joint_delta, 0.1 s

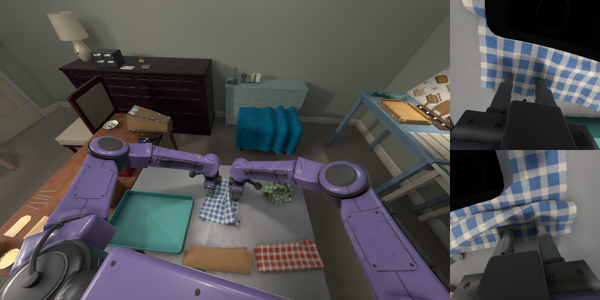R joints 90 -2 52 73 -61 -64 -2, 477 37 14, 1 0 -100, 100 1 1, 42. L joints 86 38 61 97 -79 -70 -7, 470 165 14, 0 0 -100, -100 -1 0, 40. Torso joints 776. Base. Camera 126 18 730, 64 15 -75, 23 -97 0

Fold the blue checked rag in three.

R499500500499499501499501 L499499500498500501499500 B500500500
